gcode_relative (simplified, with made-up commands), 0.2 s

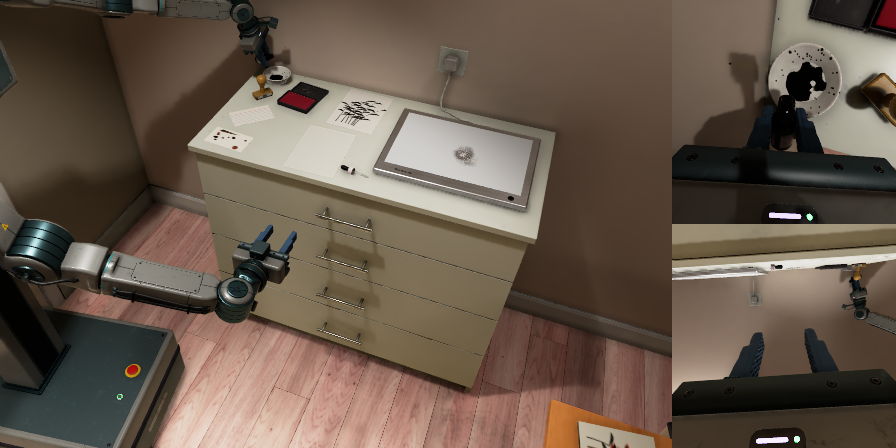R 701 83 968, 17 98 -8, -98 17 -3, 46. L 434 878 928, 24 29 -93, -9 -94 -32, 24. Camera 968 -726 1865, -12 69 -71, 98 19 2

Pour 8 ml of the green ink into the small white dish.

T2 G91 G1 X0.0 Y0.0 Z0.0 A0.0 B0.0 C0.0 S0.0
